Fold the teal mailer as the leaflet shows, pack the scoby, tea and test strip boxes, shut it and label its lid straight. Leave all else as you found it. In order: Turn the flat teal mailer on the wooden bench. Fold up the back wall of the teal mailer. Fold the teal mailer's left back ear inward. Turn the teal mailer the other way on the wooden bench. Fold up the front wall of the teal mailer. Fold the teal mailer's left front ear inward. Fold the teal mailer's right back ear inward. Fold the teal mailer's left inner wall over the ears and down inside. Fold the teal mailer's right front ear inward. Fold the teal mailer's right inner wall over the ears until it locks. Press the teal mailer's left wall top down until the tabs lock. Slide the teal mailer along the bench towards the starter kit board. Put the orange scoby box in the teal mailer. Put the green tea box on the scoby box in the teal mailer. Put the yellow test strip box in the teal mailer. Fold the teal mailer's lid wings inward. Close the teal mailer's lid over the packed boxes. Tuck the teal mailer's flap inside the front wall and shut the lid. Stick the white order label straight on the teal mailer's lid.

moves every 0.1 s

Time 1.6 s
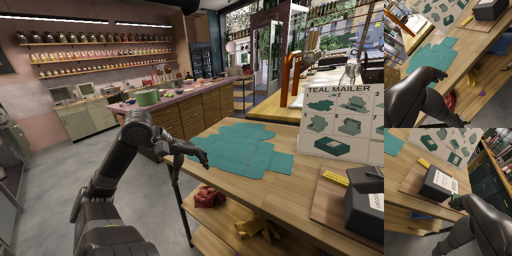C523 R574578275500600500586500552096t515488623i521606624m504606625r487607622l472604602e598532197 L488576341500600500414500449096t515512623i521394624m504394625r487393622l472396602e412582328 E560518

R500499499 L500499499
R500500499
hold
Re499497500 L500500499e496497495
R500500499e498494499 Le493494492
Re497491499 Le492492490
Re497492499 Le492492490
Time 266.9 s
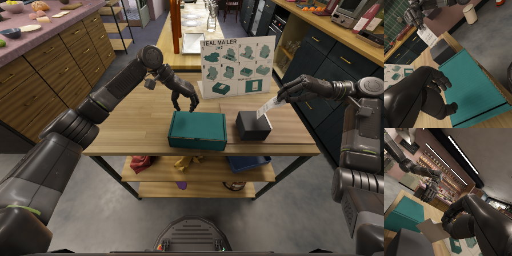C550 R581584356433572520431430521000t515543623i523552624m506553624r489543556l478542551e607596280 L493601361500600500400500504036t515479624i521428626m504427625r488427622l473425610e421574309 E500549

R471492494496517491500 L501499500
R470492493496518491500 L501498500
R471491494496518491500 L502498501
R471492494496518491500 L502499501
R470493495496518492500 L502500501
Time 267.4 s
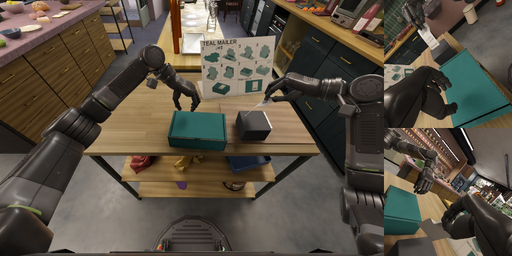C550 R568582354454583532432444547000t515543623i523552624m506553624r489543556l478542551e610602270 L494601362500600500400500504036t515479624i521428626m504427625r488427622l473425610e422574310 E500549

R468494494496519493500 L503499501
R467495494497519495500 L503498501500499500500
R467495494498520496500 L503498500
R468497494499520498500t500506498i499494498 L503499501
R467498494500521500500e483512508 L503499501
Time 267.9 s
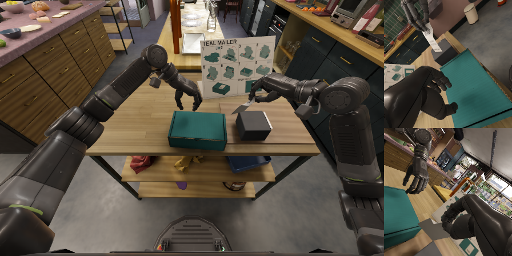C550 R553580352472587540448451570000t515543623i523552625m506553624r489543556l478542551e610603269 L496601363500600500400500503036t515479624i521428626m504427625r488427622l473425610e424574310 E500549

R467500494501521501500e475516512 L503498502
R467499494502521501500t500507497i499495498e469516517 L503498502
R468499494502521500500e465514520 L504498502
R468499495501521500500t500508497m500497499 L504499501
R468500495503521500500 L504498501
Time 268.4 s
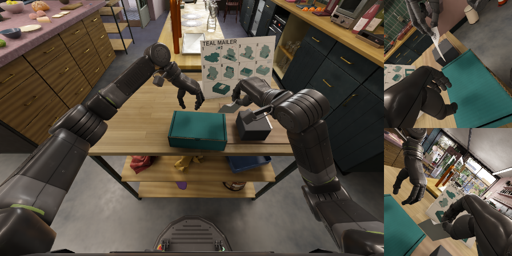C550 R538581350487586550476449583000t514543623i523552625m506553624r489543556l478542551e595610277 L498601364500600500400500503036t515479624i521428626m504427625r488427622l473425610e427573311 E500549

R468502494505520500500 L504499502500499500500
R469503494507520500500m499497499 L505498502
R470504494508519500500 L505499502
R472505495510519499500 L505498501
R473506495511518499500 L505499501
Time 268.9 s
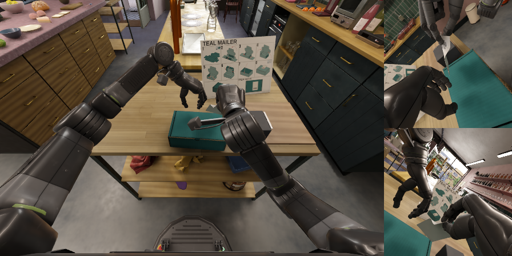C550 R524583348506579562503438578000t514543623i523552625m506553624r489543556l478542551e574616281 L501600365500600500400500502036t515479624i521428626m504427625r488427622l473425610e430572312 E500549

R473506495512518499500 L505498502
R473507495512517499500e467506498 L505498502
R474511495511517499500e470505497 L504498501
R476515495510515499500e474505495 L504499501
R483522495508511499500e485507490 L504499501
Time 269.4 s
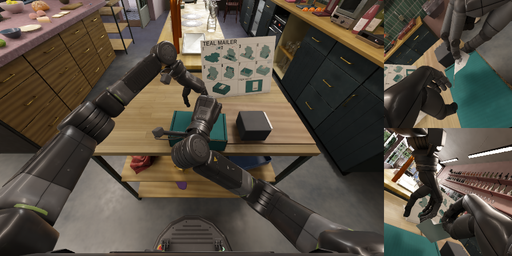C550 R511588346525566571522425562000t514543623i523551625m506553624r489543556l478542551e558620280 L503600367500600500400500502036t515479624i521428626m504427625r488427622l473425610e433571313 E500549

R491527496e498508488 L504498501500499500500
R498529497i499494498e507508486 L504498501
R501528497500501500500e509507487 L505498501
R501527496t502511496i499495498m500496498 L504499501
R500524495500500500500t503508497i499497498 L503499501
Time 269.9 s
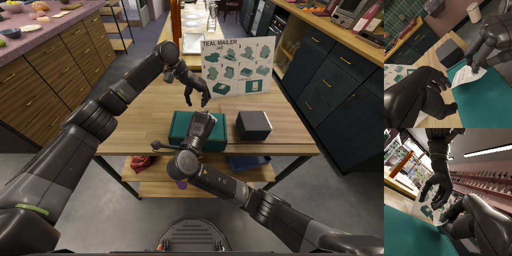C550 R510602345528564572523423560000t514543623i523551625m506553624r489543556l478542551e559623273 L505600368500600500400500501036t515479624i521428626m504427625r488427622l473425610e435570313 E500549

R500521494i499497499 L503499500
R500519494m500497499 L503498500
R500517495 L503499500
R500515496 L502499500
R500508497
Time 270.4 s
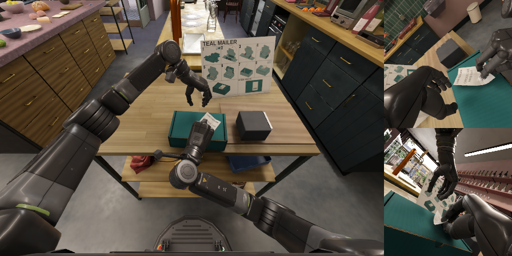C550 R510611343527564572523423560000t514543623i523552625m506552624r489543556l478542551e562626268 L506600368500600500400500501036t515479624i521428626m504427625r488427622l473425610e436570314 E500549

Rt502505498m500498499
R500500499t502506498i499495498
Rt502508498
Rt502509497i499494497m500497498
Rt502510496m500496498
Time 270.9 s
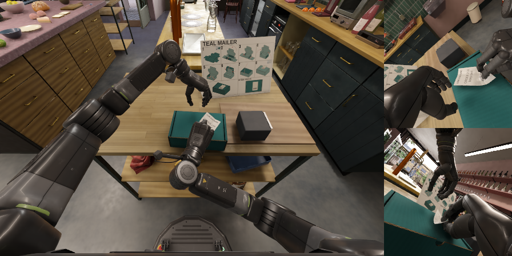C550 R510612343527564572523423560000t515544623i524552625m506553624r489543556l478542551e562626268 L506600369500600500400500501036t515479624i521428626m504427625r488427622l473425610e436570314 E500549

L501499499
L501498499
Rt502509497 L501498499
hold
hold
R500490501502496496500
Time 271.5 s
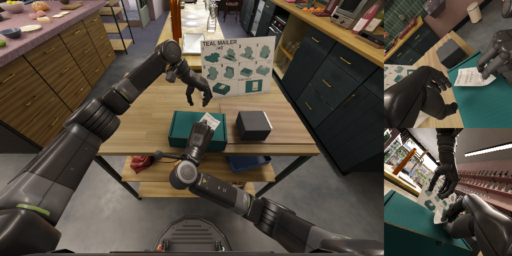C550 R510612343527564572523423560000t515544623i524552625m506553624r489543556l478542551e562626268 L506600369500600500400500501036t515479624i521428626m504427625r488427622l473425610e436570314 E500549

R500480502505492492500e516494512
R502474504507489490500t501507497i498494498e523491515
R502476505507488489500e526489514
R503484509506486490500m499497499
R503494510505485492500t502508497i499495498
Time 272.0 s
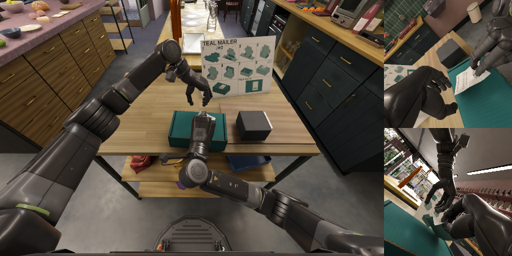C550 R510602346523553582500416554000t515543623i523551625m506552624r489543556l478542551e573622274 L506600368500600500400500501036t515479624i521428626m504427625r488427622l473425610e436570313 E500549

R502504506503488494500
R501510499502493497500t502506498i499496498m500498499
R499513494501497499500 L500499499
R499513491i499496499
R499511490
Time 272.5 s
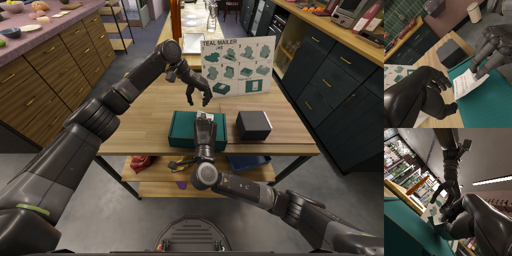C550 R510606346516549586489415551000t515543623i523551625m506552624r489543556l478542551e581620272 L506600368500600500400500501036t515479624i521428626m504427625r488427622l473425610e436570313 E500549

R499508491
R499507491
R499506491
R499504493
hold
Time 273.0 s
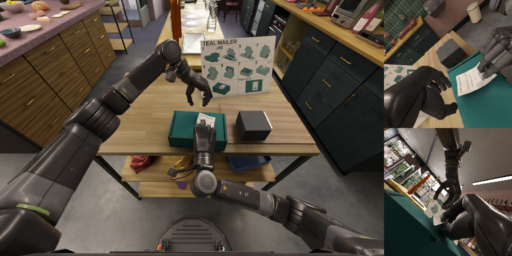C550 R510610342516549586489415551000t515543623i523551625m506552624r489543556l478542551e581622268 L506600368500600500400500501036t515479624i521428626m504427625r488427622l473425610e436570314 E500549

hold
hold
hold
R500491500e501497506
R500483501500499500500
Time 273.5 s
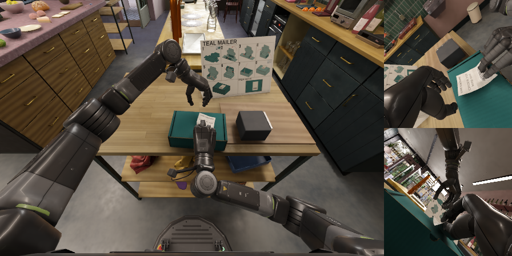C550 R510610342516549586489415551000t515543623i523551625m506552624r489543556l478542551e581622269 L506600368500600500400500501036t515479624i521428626m504427625r488427622l473425610e436570314 E500549

R501482505499494500500
R501488508498489500500
R501497507498489500500
R500504502499492500500
R499509497500495500500
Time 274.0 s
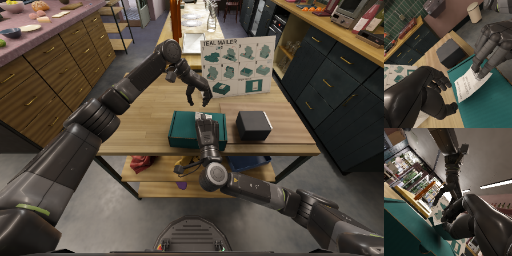C550 R510606345505551586483416551000t515543623i523551625m506552624r489543556l478542551e588617272 L506600368500600500400500501036t515479624i521428626m504427625r488427622l473425610e436570313 E500549

R498510495
R499509494
R499508494
hold
hold
